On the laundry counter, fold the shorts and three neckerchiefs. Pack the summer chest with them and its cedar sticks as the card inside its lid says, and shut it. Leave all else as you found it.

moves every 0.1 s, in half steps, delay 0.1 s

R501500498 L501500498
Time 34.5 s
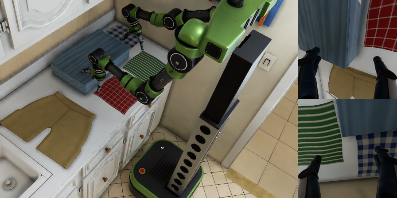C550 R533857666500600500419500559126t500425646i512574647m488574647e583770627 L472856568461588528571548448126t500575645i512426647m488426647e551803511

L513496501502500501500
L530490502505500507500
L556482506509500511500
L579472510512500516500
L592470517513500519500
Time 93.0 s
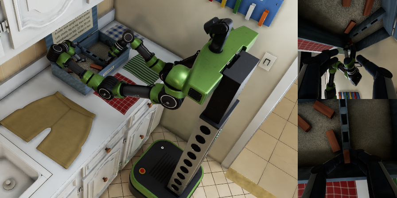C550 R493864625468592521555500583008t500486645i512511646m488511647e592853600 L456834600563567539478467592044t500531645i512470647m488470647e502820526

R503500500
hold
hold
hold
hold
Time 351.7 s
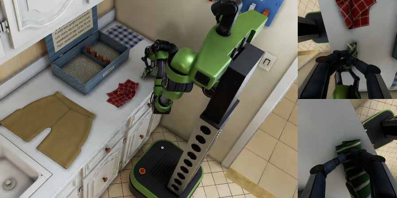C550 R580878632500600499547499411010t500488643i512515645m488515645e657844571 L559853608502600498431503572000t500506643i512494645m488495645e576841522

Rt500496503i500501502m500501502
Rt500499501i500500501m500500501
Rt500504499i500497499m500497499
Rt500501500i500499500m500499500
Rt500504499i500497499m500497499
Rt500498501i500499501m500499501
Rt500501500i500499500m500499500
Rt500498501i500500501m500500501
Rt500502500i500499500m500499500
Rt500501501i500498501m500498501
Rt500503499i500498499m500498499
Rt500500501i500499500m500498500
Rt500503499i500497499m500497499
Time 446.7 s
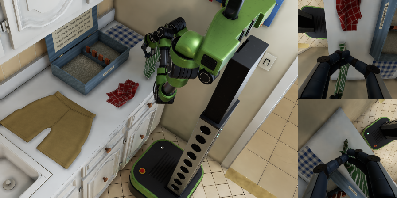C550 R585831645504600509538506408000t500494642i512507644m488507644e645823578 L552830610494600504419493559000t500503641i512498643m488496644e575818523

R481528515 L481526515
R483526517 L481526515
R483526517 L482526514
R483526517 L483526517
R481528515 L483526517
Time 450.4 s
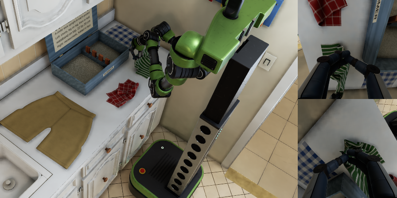C550 R568852660504599509538507408000t500494642i512507644m488507644e636822586 L536850626494600504419493559000t500503641i512498643m488496644e570814530

R501446498e499452502 L501446498e499450502
R501440496e499448502 L500440497e499448502
R501442496e499448502 L500442497e499448502
R501452498e501448498 L500454497e500450500
R501470498e501458498 L501472498e501458498
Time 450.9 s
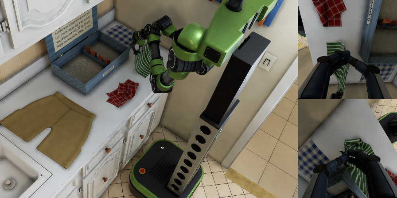C550 R568840660504599509538507408000t500494642i512507644m488507644e636811586 L536838626494600504419493559000t500502641i512498643m488496644e570803530

hold
hold
hold
hold
hold
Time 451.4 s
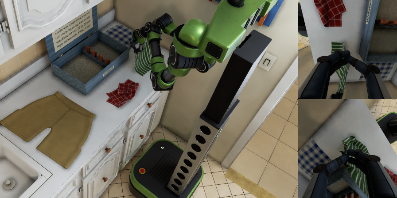C550 R568838660504599509538507408000t500494642i512507644m488507644e636808586 L536836626494600504419493559000t500502641i512498643m488496644e570800530

R505492497 L507492492
R512484492 L512484489
R519474487 L521474482
R526464483 L527466478
R527460481 L532462475
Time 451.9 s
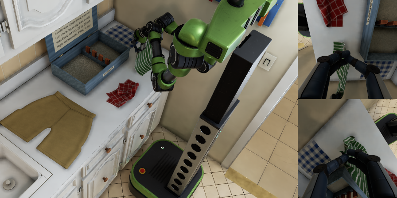C550 R570834659504599509538507408000t500494642i512507644m488507644e638808585 L538832623494600504419493559000t500502641i512498643m488496644e571800528

R530460478 L534462474
R531464480499502502500 L535466472
R533468478 L535468472
R533470478 L534472471
R534474476 L536476471
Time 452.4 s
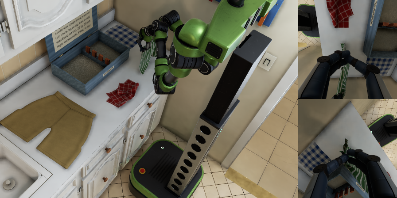C550 R577826654503600509537507407000t500494642i512507644m488507644e641808582 L546825618494600505419493559000t500502641i512498643m488496644e574802525

R534478476 L536482471
R534482476 L538484469
R535484475498502499500 L538488469
R535486475497502497500 L540488469
R537488473494502498500 L540490469
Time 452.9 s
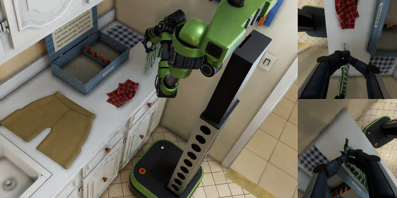C550 R584822649504600508536506407000t500494642i512507644m488507644e646808578 L554821611494600504419493559000t500503641i512498643m488496644e576804521

R537490473494502498500 L540490469
R539490473496504499500 L540492466
R541492472496504499500 L542492467
R542492470496504499500 L543494466
R540492469495502496500 L543494466
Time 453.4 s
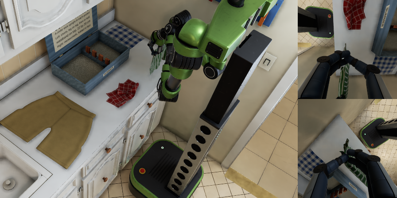C550 R593819644505600504534502406000t500494642i512507644m488507644e650808573 L563818605494600505419493559000t500503641i512498643m488496644e579805516

R542494467495502496500 L544496464
R542498470494502498500 L543498466
R537498473496504499500 L538498469
R528500480 L530500475
R518500486 L518502486
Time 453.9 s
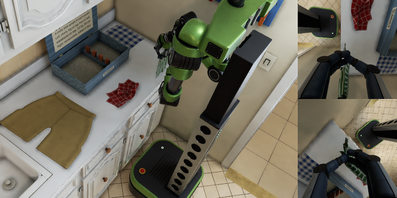C550 R601818638506600501532499405000t500494642i512507644m488507644e655807568 L572818598494600505419493559000t500503641i512498643m488496644e580806511

R508502494 L508502494
hold
hold
hold
hold
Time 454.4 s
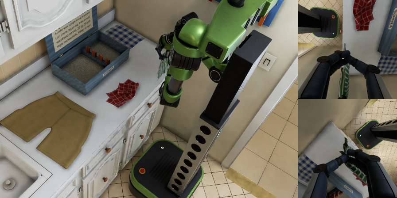C550 R602818637507600501532499405000t500494642i512507644m488507644e656807567 L573818597494600504419493559000t500503641i512498643m488496644e580806510

hold
hold
hold
hold
hold
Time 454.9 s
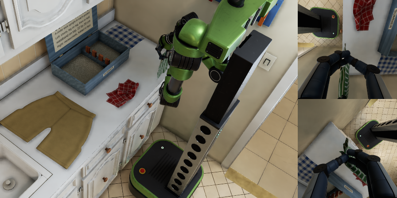C550 R602818637507600501532499405000t500494642i512507644m488507644e656807567 L573818597494600504419493559000t500503641i512498643m488496644e580806511

hold
hold
hold
hold
hold
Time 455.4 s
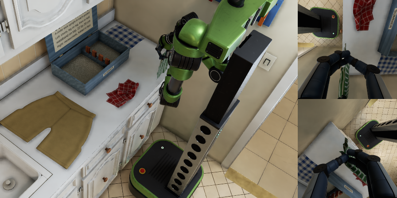C550 R602818637507600501532499405000t500494642i512507644m488507644e656807567 L573818597494600504419493559000t500503641i512498643m488496644e580806511

R496506502 L496506502
R490512505 L489510506
R482520511 L481516513
R478524516 L474520517
R474528520 L472522520
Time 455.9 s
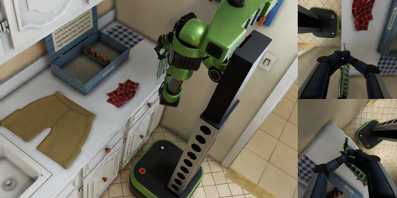C550 R600821639507600501532499405000t500494642i512507644m488507644e655807568 L570820599494600504419493559000t500503641i512498643m488496644e580806511

R473528519 L472524520
R473528519502498501500 L472524520
R473528519504498501500 L471526517
R474530517506498502500 L471528517
R474530517506498502500 L471528517
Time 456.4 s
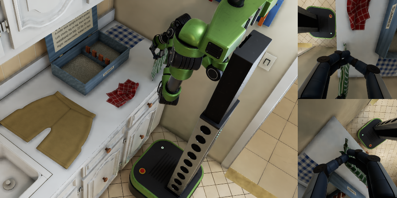C550 R594827643506600502533500406000t500494642i512507644m488507644e653807571 L563825604494600504419493559000t500503641i512498643m488496644e579806513

R474528517506498502500 L473528519
R473528519506498502500 L473528519
R473528519506498502500 L473530519
R474528517506498502500 L473528519
R474530517506498502500 L474528517
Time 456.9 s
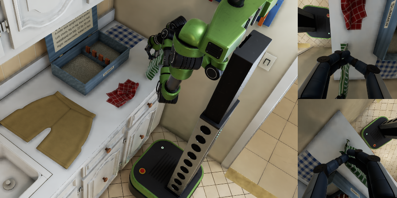C550 R588833648505600506534504406000t500494642i512507644m488507644e651808573 L557831609494600504419493559000t500503641i512498643m488496644e577805515

R474530517506498502500 L474530517
R474530517 L476530516503500503500
R476530516 L476530516505500504500
R476532516 L476530516505500507500
R477532517 L477532517505500507500
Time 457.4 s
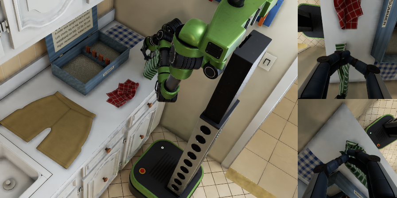C550 R582840652504600509535507407000t500494642i512507644m488507644e648808576 L551837613493600505420491559000t500502641i512498643m488496644e576805516

R477532517 L477532517505500507500
R477532517 L477532517505500507500
R476532516 L476532516505500507500
R476532516 L477532514506500505500
R477532517 L477532514506500505500
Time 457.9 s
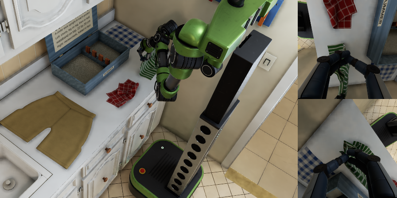C550 R576846656504600509535507407000t500494642i512507644m488507644e644808579 L546844617488599508420485558000t500502641i512498643m488496644e575805517

R478534516 L478532516505500507500
R478532516 L478534516505500507500
R478534516 L480534514505500507500
R478534516 L478536513505500507500
R480532514 L478534513506500505500
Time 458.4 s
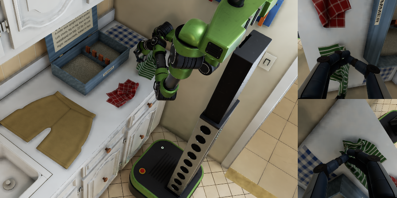C550 R571854660504600509535507407000t500494642i512507644m488507644e640808583 L541851621483598512421480558000t500502641i512498643m488496644e575804518

R482528511 L482530511506500505500
R486522507 L488522508
R492514503 L493514505
hold
hold
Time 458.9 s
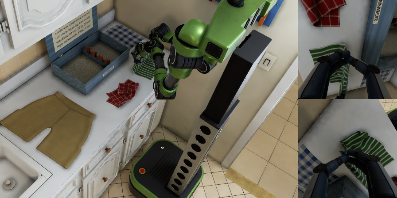C550 R568858662504600509535507407000t500494642i512507644m488507644e638808584 L538856623481597514421476557000t500502641i512498643m488496644e574804519

R501500498 L501500498
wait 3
R505502497 L507500495
R511504496 L515500492498500499500
R518506495 L525502487495500496500
R522510493 L530504484495500493500
R524512491497502500500 L533506484494500492500
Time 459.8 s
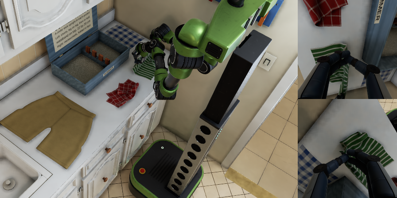C550 R570858661504600509535507407000t500494642i512507644m488507644e640808583 L541856621482598513421478557000t500502641i512498643m488496644e575804518

R522516493497504500500 L533508484494500492500
R522518493494506500500 L532510485495500493500
R519520493494506500500 L530514484495500493500
R519520493493506499500 L530520484497500495500
R519522493493506499500 L529524485497500495500
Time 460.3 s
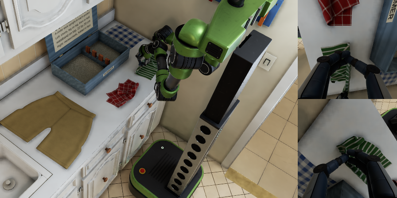C550 R575862660504600505532504405000t500494642i512507644m488507644e642808581 L548858618488599509420485558000t500502641i512498643m488496644e576805517

R519522493 L529526485497500495500
R518522492496504499500 L527526487497500495500
R518522492 L526528486495500496500
R518522492 L526528486495500496500
R518522492 L526528486497500495500
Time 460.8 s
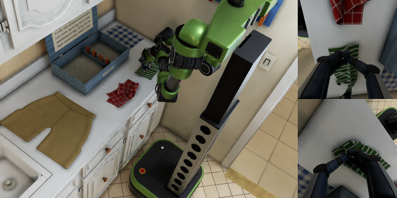C550 R579867658505600502529500404000t500494642i512507644m488507644e643808580 L554863615491599506420489559000t500502641i512498643m488496644e577805515

R518522492 L525528487495500493500
R518522492 L525528487495500493500
R517524493 L523528489495500493500
R517524493 L523530489497500495500
R515524492 L522530490498500496500
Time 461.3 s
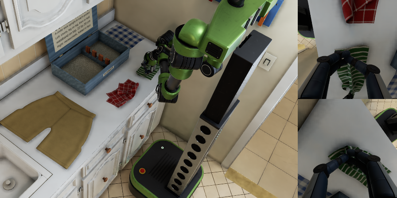C550 R582871657505600501529500404000t500494642i512507644m488508644e645808578 L559869613496600503419495559000t500502641i512498643m488496644e578805515

R515524492 L522532490
R514524493 L519532490498500499500
R512520495 L518528492
R510516495 L514522493
R505510497
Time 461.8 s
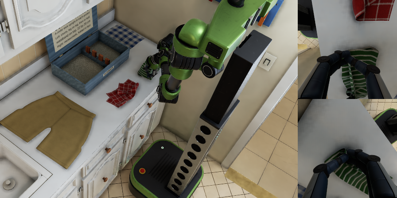C550 R585876656505600501529500404000t500494642i512507644m488508644e647808576 L563876611497600502419497559000t500502641i512498643m488496644e578805515

L503508497
hold
hold
hold
R507504495 L505504494
R509506492 L509506492
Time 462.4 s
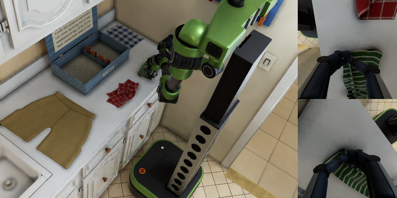C550 R586877655505600501529500404000t500494642i512507644m488508644e647808576 L564877611497600502419497559000t500502641i512498643m488496644e578805515

R511508491t500509496i500492497m500492497 L512506489t500493497i500505498m500507497
R509506492t500497501i500502500m500501500 L511506491t500504501i500496501m500498500
R509504492t500489503i500509502m500508502 L509504492t500514504i500486503m500488502
R508502491t500488504i500510502m500509502 L509502492t500512504i500490502m500490502
R511500488t500488503i500511502m500510502 L511500491t500516504i500488502m500486502
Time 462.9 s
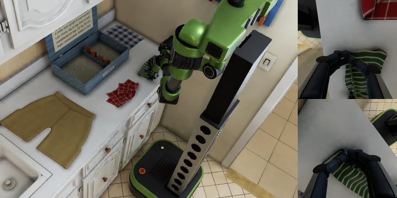C550 R588878654505600501529500404005t500489643i512511645m488511645e649808574 L566878609497600502419497559002t500510643i512491645m488491645e579806513

R513500485i500506501 L515502489t500507502i500494501m500494501
R517502483 L518502486t500505500i500494500m500495500
R520502483t500498500i500502500m500503500 L522502484t500502500i500496500m500497500
R521498482 L523498483i500497500m500498500
R520494480t500498500i500503500m500502500 L523494483t500503500i500497500m500497500
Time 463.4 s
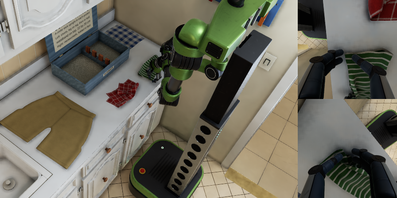C550 R591878651505600502529500404022t500479646i512519647m488519647e652807571 L570878607497600502419497559022t500520646i512481646m488481646e579806511

R517484483i500502500 L519482485t500502500
R513472488500502500500t500496500i500504500m500503500 L513468488t500504500i500496500m500496500
R508458491499506502500t500496500i500504500m500505500 L508454491500502500500
R502450491499510502500m500504500 L502444494500504500500t500504500i500496500m500496500
R492446493499518502500t500493500i500507500m500508500 L492442493498506499500t500503500i500496500m500497500
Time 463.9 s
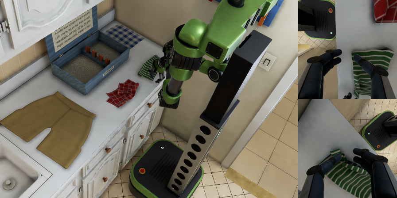C550 R594872648504600501527500404031t500475646i512524647m488523647e655807567 L573871604497600502420496559031t500524646i512477646m488477647e580807507

R480448493497526503500t500497500i500503500m500503500 L481444491498508499500t500504500i500496500m500496500
R464452492497532503500t500490500i500510500m500510500 L467446487498508499500i500496500
R451456492497534503500t500497500i500503500m500503500 L454450483498508499500t500504500i500496500m500496500
R437460493497534503500t500490500i500511500m500510500 L439452481498508499500
R427464492497532503500t500497500i500503500m500503500 L428458479497510497500t500504500i500497500m500496500
